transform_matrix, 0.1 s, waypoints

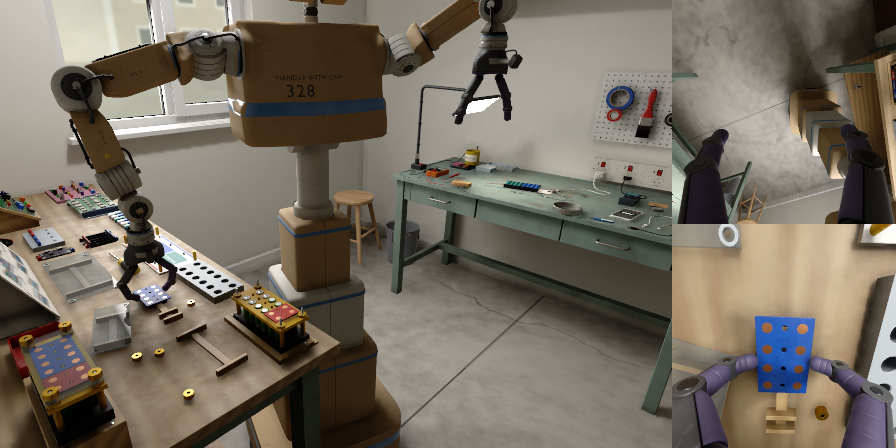R 121 -488 817, 0 0 -100, -33 94 0, 55, tips 0 -36 134, 0 35 135. L 362 303 1243, 0 0 -100, 0 -100 0, 126, tips 0 75 146, 0 -74 147. Base. Camera 1157 -441 1371, -85 38 -36, 41 91 0
right matrix: -0.944 -0.329 0.000 0.121 -0.329 0.944 0.003 -0.488 -0.001 0.003 -1.000 0.817; gripper: 0.055; thumb: 0.000 -0.036 0.134; index: 0.000 0.035 0.135
left matrix: 1.000 0.001 -0.002 0.362 0.001 -1.000 0.000 0.303 -0.002 0.000 -1.000 1.243; gripper: 0.126; thumb: 0.000 0.075 0.146; index: 0.000 -0.074 0.147
base: 0.000 0.000 0.000

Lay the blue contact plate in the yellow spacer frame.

right matrix: -0.940 -0.341 -0.003 0.121 -0.341 0.940 0.000 -0.487 0.003 0.001 -1.000 0.814; gripper: 0.038; thumb: 0.000 -0.031 0.133; index: 0.000 0.029 0.134
left matrix: 1.000 0.001 -0.001 0.362 0.001 -1.000 -0.001 0.303 -0.001 0.001 -1.000 1.242
base: 0.000 0.000 0.001
